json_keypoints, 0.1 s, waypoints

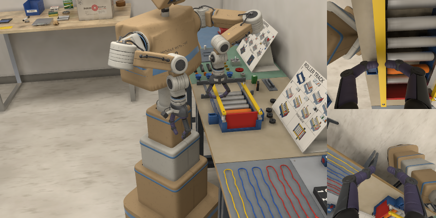R 342 -328 185, 0 0 -100, -98 18 0, 27, tips 0 -22 146, 0 21 147. L 228 139 103, -1 2 -100, 72 69 0, 12, tips 0 15 129, 0 -14 130. Base. Camera 1089 -1250 995, -58 64 -50, 76 64 -5
{"right": {"points": [341.6, -328.3, 305.2, 364.9, -332.4, 185.2, 318.6, -323.8, 185.2], "thumb": [0.0, -22.3, 145.8], "index": [0.0, 21.5, 146.7]}, "left": {"points": [229.5, 136.6, 222.6, 239.5, 150.1, 102.7, 216.0, 127.8, 102.6], "thumb": [0.0, 15.2, 129.2], "index": [0.0, -13.8, 129.9]}, "base": [0.0, 0.0, 0.000]}

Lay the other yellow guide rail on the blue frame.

{"right": {"points": [342.0, -328.1, 304.8, 365.5, -332.8, 184.9, 319.1, -323.9, 184.8], "thumb": [0.0, -22.5, 146.2]}, "left": {"points": [229.4, 137.1, 216.8, 234.9, 145.9, 96.8, 220.5, 132.1, 96.8], "thumb": [0.0, 1.0, 120.6], "index": [0.0, 8.5, 114.9]}}
